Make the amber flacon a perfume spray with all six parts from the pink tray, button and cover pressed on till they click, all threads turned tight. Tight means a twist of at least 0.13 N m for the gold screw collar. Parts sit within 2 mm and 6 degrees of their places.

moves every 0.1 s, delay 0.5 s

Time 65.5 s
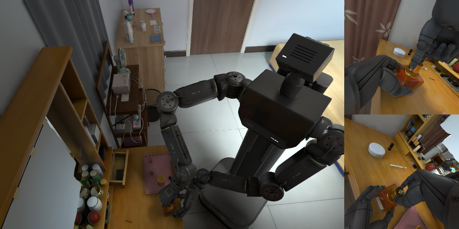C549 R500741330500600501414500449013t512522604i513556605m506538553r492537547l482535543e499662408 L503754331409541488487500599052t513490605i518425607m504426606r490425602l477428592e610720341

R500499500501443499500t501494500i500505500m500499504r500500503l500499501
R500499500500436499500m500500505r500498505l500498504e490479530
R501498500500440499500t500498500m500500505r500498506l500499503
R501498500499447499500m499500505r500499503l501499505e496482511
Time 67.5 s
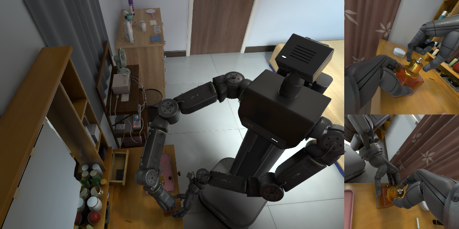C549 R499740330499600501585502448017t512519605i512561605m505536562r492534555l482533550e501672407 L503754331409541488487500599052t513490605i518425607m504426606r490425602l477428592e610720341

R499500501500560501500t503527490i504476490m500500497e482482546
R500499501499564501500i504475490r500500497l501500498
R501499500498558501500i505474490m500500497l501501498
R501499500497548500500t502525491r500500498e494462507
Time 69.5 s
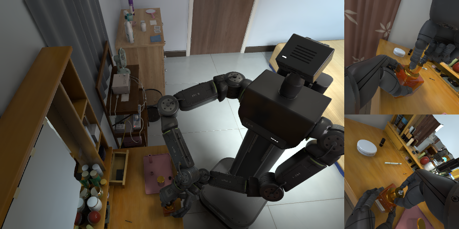C549 R499740330499600501408500461015t510520604i512556605m505537554r492534548l482534543e500667407 L503754331409541488487500599052t513490605i518425607m504426606r490425602l477428592e610720341

R501499500500437499500t502495500m500500505r500500504l501500505
R502498500500444499500t501499500m500500505
R502498500499453499500l500500503e500474498 Lt501458486r500507500e500499500
R501498499499458499500r500500502e504469485
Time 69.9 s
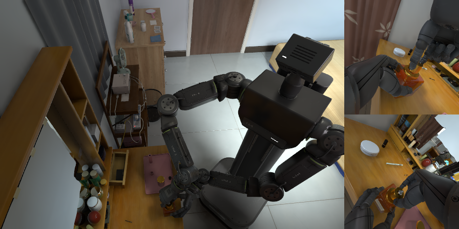C549 R499741330499600502415500447018t511518605i512560605m505536554r492533549l482533543e500665407 L503754331409541488487500599052t513490605i518425607m504426606r490425602l477428592e610720341

R499498499499463500500m500500501l500500501e502487492
R498497497498467501500r499501502l500500501
R500497498499469500500e498532513
R502498499499469499500e499543515
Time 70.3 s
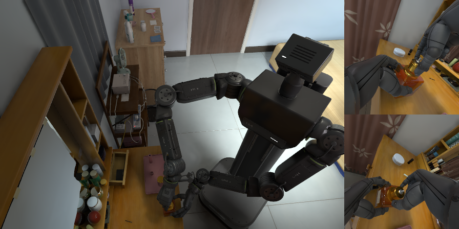C549 R500741330500600503468503405024t513513605i512564605m505536560r492533553l482533548e497659415 L503754331409541488487500599052t513490605i518425607m504426606r490425602l477428592e610720341

R502499501500462499500
R501500501500450499500
R502499500500440499500t499505500i500495500
R503499500499434498500
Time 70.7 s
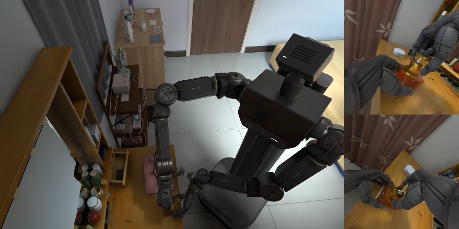C549 R499741330498600502509502400024t513514605i512564605m505536562r492533555l482533550e498654413 L503754331409541488487500599052t514490605i518425607m504426606r490425602l477428592e610720341

R504498500499444498500t500505500i500495500
R504498500499464498500t500505500i500494500
Rt500504500i500499500
Rt500504500i500501500
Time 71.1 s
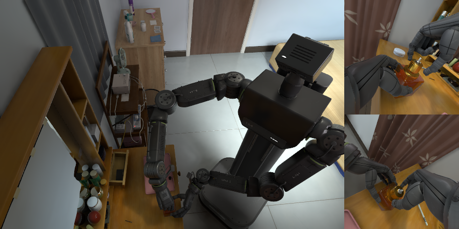C549 R499741330498600503553504415024t513514605i512564605m505536562r491534555l482533550e498667415 L503754331409541488487501599052t514490605i518425607m504426606r490425602l477428592e610720341

Rt501509498i502490498r500500499
Rt502519494i503479493m500500498r500500497l501500498
R502500500500503501500t503526490i505472489m500500497
R501500500500521501500e491494519
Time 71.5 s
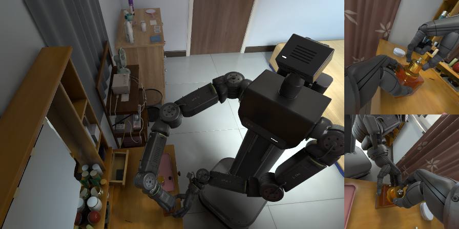C549 R500740330500600501590501457015t513520605i512558606m505536562r491534555l482533550e503674403 L503754331409541488487500599052t514490605i518425607m504426606r490425602l477428592e610720341

R500500500500543501500t503527490i505474490m500500497r500500498l501500498
R500499501500559501500r500500498
R500499501499564501500m500500497r500500498l500500498e484476540
R501499501498556500500
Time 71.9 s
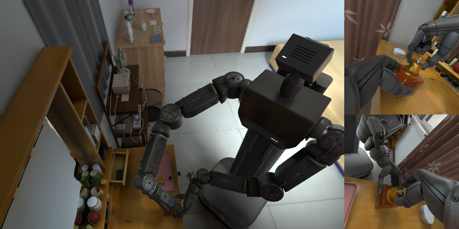C549 R500740330500600501591501460013t513521604i512557605m505536561r491534554l482533549e504674401 L503754331409541488487500599052t514490605i518425607m504426606r490425602l477428592e610720341

R502499500497546500500m500500497r500500498l500500498e493465509
R502499500498538500500e498459494 Le499499500
R502499500499534500500e502456484 Lt499458486
R503500501499533499500m500501499r500501498l500501499
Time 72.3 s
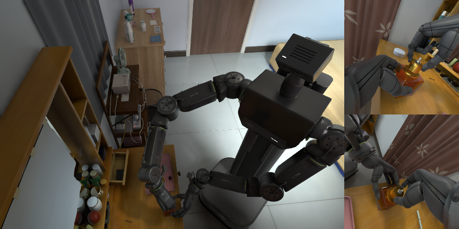C549 R499741330498600503563504423012t513522604i512556605m505536557r492534551l483533546e500672410 L503754331409541488487501599052t514490605i518425607m504426606r490425602l477428592e610720341

R503500501499535499500
R502500501499538500500e499515506
R501499500499543501500
R500499500499552501500m500501499r500501499l500501499
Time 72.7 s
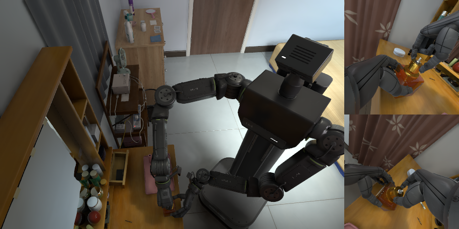C549 R499741330498600502514502401012t513522604i512555605m506536554r492533549l482533545e497660416 L503754331409541488487501599052t514490605i518425607m504426606r490425602l477428592e610721341

R500499500499561501500e506524482
R500499500499566502500
R501499500499561502500t503517495i503484495e512512464
R501499500499542502500t500503499i500498499
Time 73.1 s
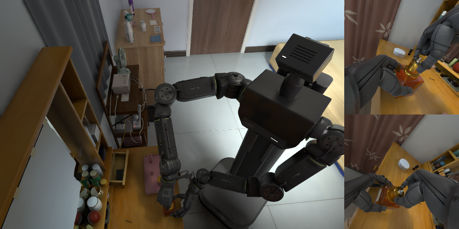C549 R499741330499600502474502403012t511522604i512556605m506537554r492534548l482534544e497656415 L503754331409541488487500599052t513490605i518425607m504426606r490425602l477428592e610720341

Rt500500499i500501500
Rt501500500i500502500
R501500500501494500500t501500500i500503500
R501500499501472500500t501499500i500503500e494492515
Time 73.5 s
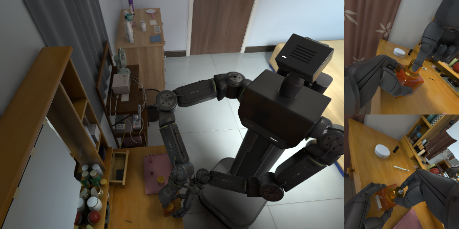C549 R499741330500600502420501440013t511521604i512555605m506538553r492535547l482535543e498663411 L503754331409541488487500599052t514490605i518425607m504426606r490425602l477428592e610720341

R501500499501452500500t502495500i500507500m500499503r500499502l500498502
R500499500501439499500t503495500i500505500m500498506r500499505l500499503
R500499501501437499500m500498506l501498504e492479525
R501498501500445499500t501499500m500500506l501499504
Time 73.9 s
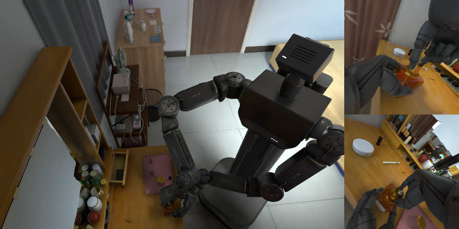C549 R499741330499600501407499463017t510518604i512557605m506538553r492535547l482535543e501665405 L503754331409541488487500599052t513490605i518425607m504426606r490425602l477428592e610720341

R501498500499454499500t500501500r500500502l500500503
R502499500499460499500m500501503r500500502l500500502
R500498499499465499500e505475484
R498497498499469500500r500500502l500500501
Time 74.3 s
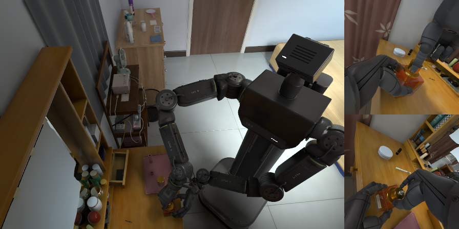C549 R499741330499600502438502421024t512514604i512563605m506536557r492534550l481534545e498662411 L503754331409541488487500599052t513490605i518425607m504426606r490425602l477428592e610720341

R499497497499472501500
R501498499499473500500e496540517
R502499500500473499500r500500501l501500501
R501499501500466499500
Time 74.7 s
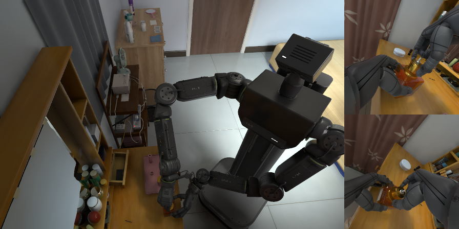C549 R500742330500600503488503401024t512514604i512564605m506537562r492534553l482533549e497654413 L503754331409541488487500599052t514490605i518425607m504426606r490425602l477428592e610720341

R501499501500453499500
R502500501500441499500t500505500i500495500
R503500500499434498500
R504499500499444498500i500495500e520515452
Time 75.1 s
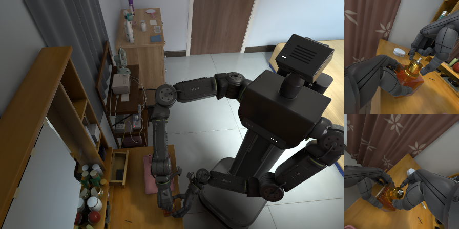C549 R499741330499600502520502402024t512514604i512564605m506537562r492534555l482533549e497656414 L503754331409541488487500599052t513490605i518425607m504426606r490425602l477428592e610720341

R504498500499464498500t500504500i500499500
R503498501500483500500t500504500i500501500
hold
R501499500500510501500t501504499i501493499
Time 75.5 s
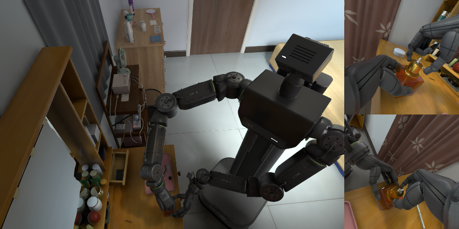C549 R499741330498600503568503427020t512517604i512562605m506537562r492534555l482533550e499669412 L503754331409541488487500599052t513490605i518425607m504426606r490425602l477428592e610720341

R500500500500532501500t501513496i502484496m500500498r500500498l500500498
R500500500500552501500t502520493i503478493m500500497e483489544
R500499501500563501500t502517495i502483495r500500497
R500499501499562501500t503519494i503481493m500500497l500500498e487469533
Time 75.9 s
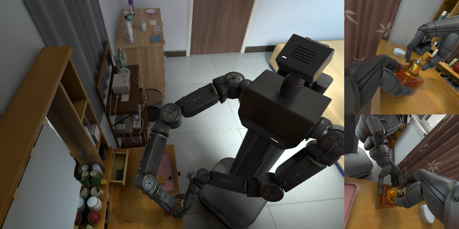C549 R500741330500600501591501459016t512520605i512560605m506537562r492534555l482533550e504673401 L503754331409541488487500599052t514490605i518425607m504426606r490425602l477428592e610720341

R501499500498553500500t503521493i504478492r500500498
R502499500497544500500t503523492i504476491m500500497r500500498l501500498
R502499501498539500500r500500498l501501498e498465494
R503499501498537500500t504524491m500500497r500500498
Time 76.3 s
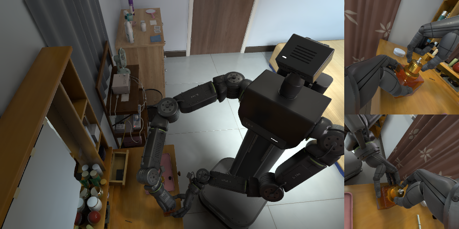C549 R499741330498600503570503429012t512523604i513557605m506537560r492534554l482533549e501672408 L503754331409541488487500599052t513490605i518425607m504426606r490425602l477428592e610720341

R503499501499537499500t506524491r500500498l500500498
R503499500499538500500e499512506
R501499500499541501500t510523491m500501498r500501498l500500498 Le499499500
R501499500499550502500
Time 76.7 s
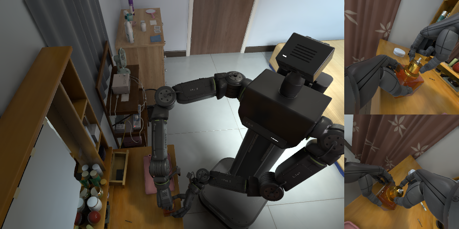C549 R499741330498600502517503401012t511522604i518556605m506537557r492534551l483533546e497661416 L503754331409541488487500599052t513490605i518425607m504426606r490425602l477428592e610719341

R501499499499559502500t512523491i498476490l500501499
R501499499498566502500e510523471
R502499499498562502500t507516495i499483494e512514465
R502499500499544502500t498506499i504496499e510503470
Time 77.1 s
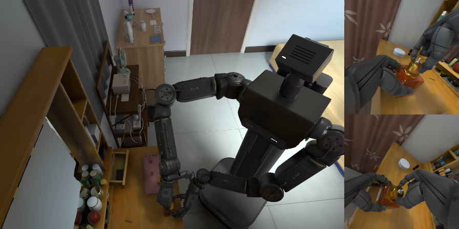C549 R499741330500600502475502403011t508523603i519556605m506537554r492534549l482533544e497658416 L503754331409541488487501599052t514490605i518425607m504426606r490425602l477428592e610721341

R501499499500525501500t495502499i506501500l500499500
R501499500501510501500t497501499i504502500
R501499500501496500500t499500499i502502500 Lt498458486r501507500
R500499500501474500500t501500500i501503501e494491514
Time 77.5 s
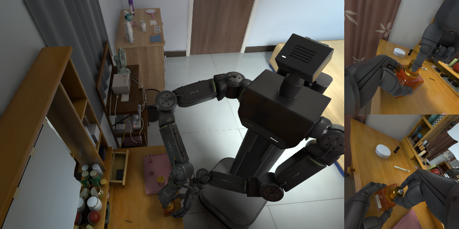C549 R499741331500600502421501439013t514521604i513555604m506538553r492535548l482534543e498665412 L503754331409541488487501599052t514490605i518425607m504426606r490425602l477428592e610720341

R500499499501453499500t500498500i501504501
R500499500501440499500t501498500i501502500e489482531
R501499500500437499500i500499500 Le500500500
R501499501500444499500
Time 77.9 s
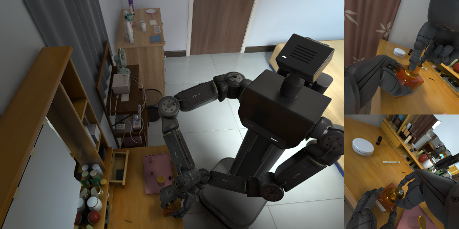C549 R499741330499600501407499464016t508519604i519557605m506538553r492535548l482534543e501665405 L503754331409541488487500599052t513490605i518425607m504426606r490425602l477428592e610720341

R501498500499453499500t501498500i497501500m500499504r500499502l500500501
R502499500499460499500t502498501i496503500m500498506r500498503l500499504
R501498500499465499500t502498501i496504500m500498506r500499505e506472481
R499497498499470500500t502499501i496503500m500500505
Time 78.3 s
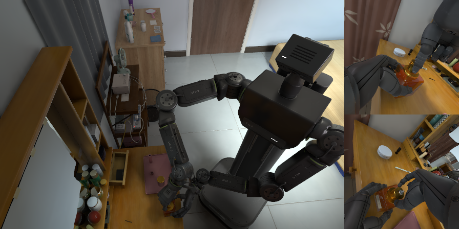C549 R499741330499600502436501423020t509517604i520560605m506538553r492535548l482533543e498662411 L503754331409541488487500599052t513490605i518425607m504426606r490425602l477428592e610720341

R498497497499473501500t502500500m500500504l500501503
R500498498499474500500r500500502e495539518
R501499500500474500500t501500500r499500502l501500502 Le499498500
R501499501500471499500e501543514
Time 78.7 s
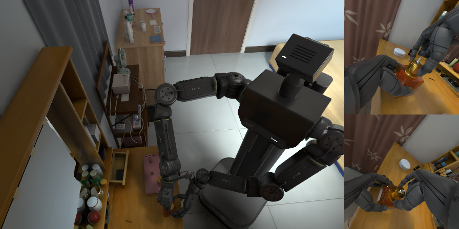C549 R500742330500600502487502401021t510515604i516561605m506536557r492533550l482533546e498654413 L503754331409541488487500599052t513490605i518425607m504426606r490425602l477428592e610720341

R502499501500459499500
R502500502500446499500t500503500i499497500l500500501
R502500501500437499500t500505500i499495500
R504499500499438498500i500495500
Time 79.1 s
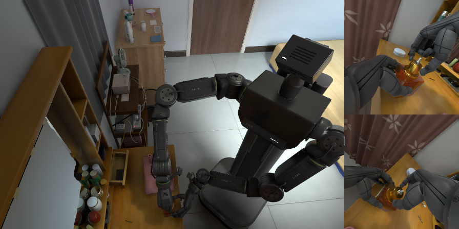C549 R499741329499600502518502402023t512515604i513564605m506536562r492533554l482533549e498655413 L503754331410541488487500599052t513490605i518425607m504426606r490425602l477428592e610721341

R504498500499455498500t500504500i500494500
Rt500504500i500499500
Rt500504500
Rt500501500i501496499
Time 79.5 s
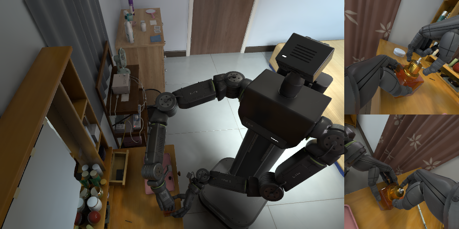C549 R499741330498600503562503422021t513516604i513562605m506536562r491533555l482533550e499669414 L503754331409541488487500599052t513490605i518425607m504426606r490425602l477428592e610720341

Rt501507498i502487497m500500499r500500499l500500499
Rt501511497i502484496m500500497r500500497l501500498
R501499500500513501500e493495510
R500500500500535501500t501513497i502484496m500500497l501500498
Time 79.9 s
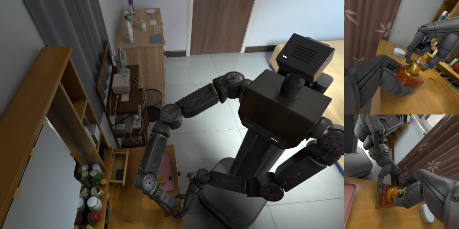C549 R500741330500600501591501459015t513520605i512559606m506536562r491533555l482533550e504674401 L503754331409541488487500599052t513490605i518425607m504426606r490425602l477428592e610720341

R500499501500553501500t502516496i503482495m500500497r500500498l501500498
R499499501499564501500t502519494i503480493r500500498e482478543
R500499501498561501500t502521493i504478492m500500497r500500498l500500498
R501499501498553500500t502523492i504475490r500500498l500500498
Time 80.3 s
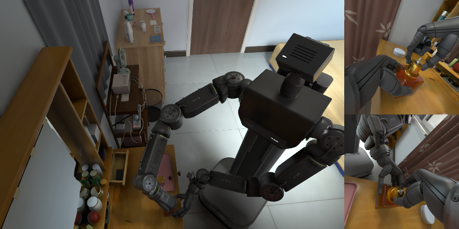C549 R500741330499600501591501459013t513521604i512557605m506536560r491533553l482533549e504674401 L503754331409541488487500599052t513490605i518425607m504426606r490425602l477428592e610720341

R502499501497544499500t502524491i505474489m500500497r500500498
R503499501498540499500r500501498l500501498
R504499502499539500500t506524491m500501498
R503499501499540500500
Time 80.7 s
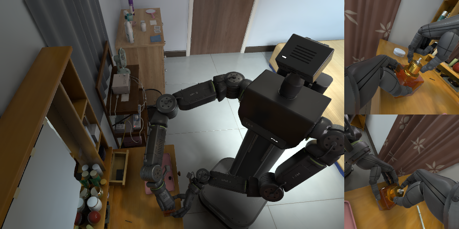C549 R499741330497600503554504416012t513522604i512556605m506536557r492533551l483533547e499670412 L503754331409541488487500599052t513490605i518425607m504426606r490425602l477428592e610720341

R502499500498542500500
R501499500498550501500i505475490m500501499r500501499l500501499
R500499499498558502500e505526489
R500499499498565502500
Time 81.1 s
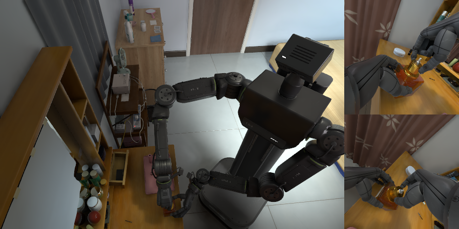C549 R499742330498600502504502400011t512522604i512555605m506536554r492534549l482534544e497659415 L503754331409541488487500599052t513490605i518425607m504426606r490425602l477428592e610720341

R501499499498567502500t505522492i504479492e512517465
R502499499499552502500t502510498i501491498e512508464
R502499499500532502500t500501500i500501500
R501499500500514501500t501500500i500502500e504496486
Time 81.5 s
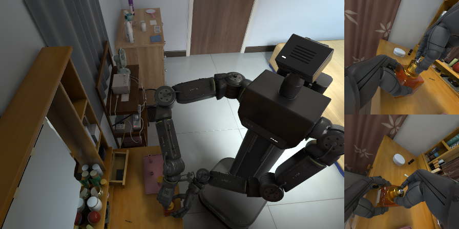C549 R499742330500600502455502411012t511522604i512556605m506538553r492535548l482535543e497661417 L503754331409541488487500599052t513490605i518425607m504426606r490425602l477428592e610720341

R500499500500503500500t502500500i500502500
R500499500501483500500t502499500i500502500
R501500500501461500500t502497500i500505500m500500501r500500501l500500501
R501500500501444499500t503495500i500506500m500499504r500498502l500500502e489485531
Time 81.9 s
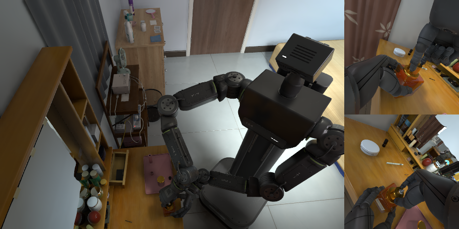C549 R499742330499600501409500458014t510520604i512555605m506538552r492535548l482535543e500667408 L503753331409541488487500599052t513490605i518425607m504426606r490425602l477428592e610720341

R501499500501436499500t503496500i500505500m500498506r500499505l501498504
R501499500501440499500t501498500m500498506l500499503
R501498500500448499500m499500505r500500503l501498503e497475506
R502498500499455499500t500501500m499501504r500500502l501499502
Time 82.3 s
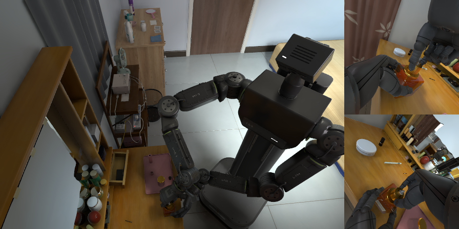C549 R499741330499600501411500454018t510518604i512558605m506538552r492535548l482535543e500666406 L503754331409541488487500599052t513490605i518425607m504426606r490425602l477428592e610720341

R500498500499461499500r500500502l501499502e503473486 Le499498500
R499497498499466500500m500500502e502492493
R498497497499469500500r500500502l500500501
R500498498499469500500l500500501e498538514
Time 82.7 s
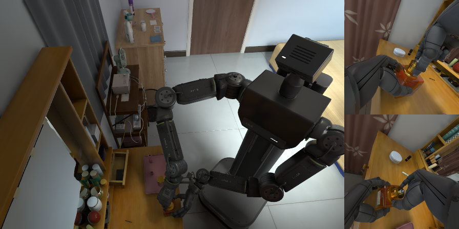C549 R499742330499600503460502408024t513514604i512564605m506536559r492534552l482534547e497661414 L503753331409541488487500599052t513490605i518425607m504426606r490425602l477428592e610721341

R502499500499468499500
R502499501500459499500
R502499501500447499500t500502500i500499500
R503499500500438499500t500505500i500495500
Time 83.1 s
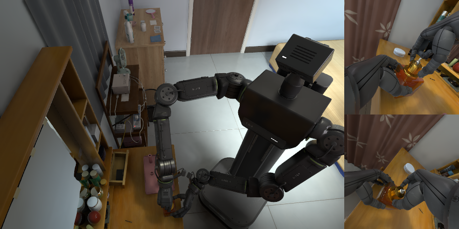C549 R499742330499600503503503400023t513515604i512564605m505537562r492534554l482532549e498653412 L503754331409541488487500599052t513490605i518425607m504426606r490425602l477428592e610720341

R503499500499435498500
R504498500499449498500t500504500i500495500
R504498500499470498500t500504500i500495500
Rt500504500i500495500
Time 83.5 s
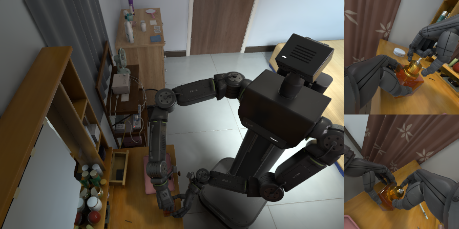C549 R499742330498600503550504413023t513515604i512564605m505536562r492533555l482532550e498668414 L503754331409541488487500599052t513490605i518425607m504426606r490425602l477428592e610720341

R501499501500498500500t500501500i500498500
R500500500501517501500t501511497i502488497m500500499r500501499l500501499
R500500500501539502500t502521493i504479492m500500497r500500497l500500498e485491534
R500500501500556502500t502526491i504475490
